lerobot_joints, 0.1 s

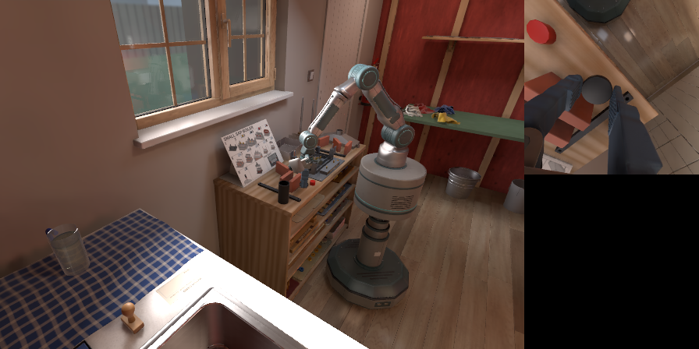R joints -102 37 108 7 33 17, -94 520 66, -8 2 -100, -98 19 8, 46. Torso joints 170. Base. Camera -1338 847 822, 87 -7 -48, -8 -100 1
{"j1.pos": -101.6, "j2.pos": 36.5, "j3.pos": 108.2, "j4.pos": 7.3, "j5.pos": 33.2, "j6.pos": 16.7, "grip.pos": 51, "t1.pos": 169.7, "forward.pos": 0.0, "left.pos": 0.0, "turn_left.pos": 0.0}

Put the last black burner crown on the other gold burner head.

{"j1.pos": -101.5, "j2.pos": 35.2, "j3.pos": 108.2, "j4.pos": 7.0, "j5.pos": 34.4, "j6.pos": 17.0, "grip.pos": 41, "t1.pos": 169.8, "forward.pos": -0.1, "left.pos": 0.1, "turn_left.pos": 0.0}
